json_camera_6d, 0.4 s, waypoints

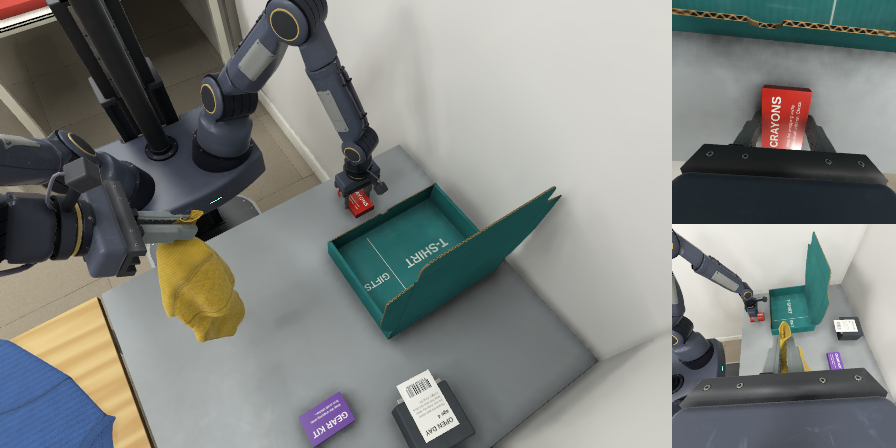R -202 4 563, 66 0 75, 50 75 -44, 7. L 55 -70 1169, 0 51 86, -85 45 -27, 59. Base. Camera 985, 0 -51 -86
{"right": {"position": [-0.202, 0.004, 0.563], "rotation": [0.560, -0.666, -0.493, 0.499, 0.746, -0.441], "gripper": 0.007}, "left": {"position": [0.055, -0.070, 1.169], "rotation": [0.530, 0.730, -0.432, -0.848, 0.453, -0.274], "gripper": 0.059}, "base": [0.000, 0.000, 0.000]}

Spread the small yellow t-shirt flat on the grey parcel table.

{"right": {"position": [-0.202, 0.004, 0.563], "rotation": [0.559, -0.667, -0.493, 0.500, 0.745, -0.441], "gripper": 0.006}, "left": {"position": [0.054, -0.069, 1.169], "rotation": [0.530, 0.729, -0.432, -0.848, 0.454, -0.274], "gripper": 0.080}, "base": [0.000, 0.000, 0.000]}
